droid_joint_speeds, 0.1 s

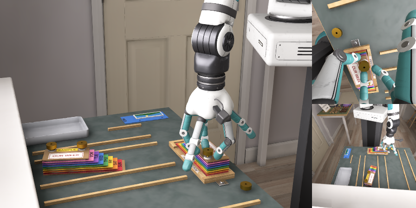R joints -53 34 125 1 20 97, 303 328 829, -1 0 -100, 71 -70 0, 36, tips 0 -26 146, 110 -36 132, 15 21 146, -16 21 147, -112 -36 129. Torso joints 711. Base. Camera 386 1228 1264, 4 -94 -34, -100 -4 0

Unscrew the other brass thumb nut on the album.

[0.01, 0.00, 0.01, 0.03, -0.01, 1.95, 0.77, 0.000, 0.000, 0.000, -0.013, 0.003, 0.012, 0.000, 0.000, 0.000, 0.000, 0.000, 0.000, 0.000, 0.000, 0.000, 0.000, 0.000, 0.000, 0.00]
